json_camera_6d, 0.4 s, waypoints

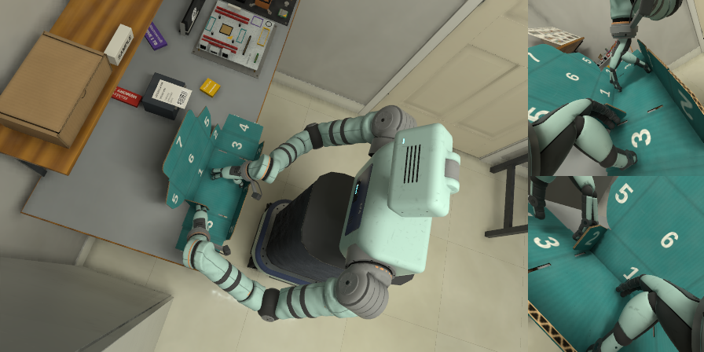R -128 19 1169, -24 34 91, -94 -32 -13, 81, tips 13 -11 102, 18 89 104, 3 89 105. L -197 146 1089, -15 19 97, 11 98 -17, 48, tips 13 -9 105, 18 -69 105, 3 -70 105. Base. Camera 1961, 19 -29 -94
{"right": {"position": [-0.128, 0.019, 1.169], "rotation": [-0.241, 0.886, -0.396, -0.940, -0.315, -0.133], "gripper": 0.081, "thumb": [0.013, -0.011, 0.102], "index": [0.018, 0.089, 0.104], "middle": [0.003, 0.089, 0.105]}, "left": {"position": [-0.197, 0.146, 1.089], "rotation": [0.982, -0.079, 0.169, 0.108, 0.979, -0.174], "gripper": 0.048, "thumb": [0.013, -0.009, 0.105], "index": [0.018, -0.069, 0.105], "middle": [0.003, -0.070, 0.105]}, "base": [0.000, 0.000, 0.000]}

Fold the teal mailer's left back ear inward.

{"right": {"position": [-0.131, 0.021, 1.179], "rotation": [-0.240, 0.886, -0.397, -0.939, -0.316, -0.138], "gripper": 0.073, "thumb": [0.013, -0.006, 0.103], "index": [0.018, 0.089, 0.105], "middle": [0.004, 0.089, 0.106]}, "left": {"position": [-0.192, 0.102, 1.107], "rotation": [0.959, -0.053, 0.280, 0.106, 0.978, -0.181], "gripper": 0.048, "thumb": [0.013, -0.008, 0.105], "index": [0.018, -0.070, 0.105], "middle": [0.004, -0.070, 0.105]}, "base": [0.000, 0.000, 0.000]}
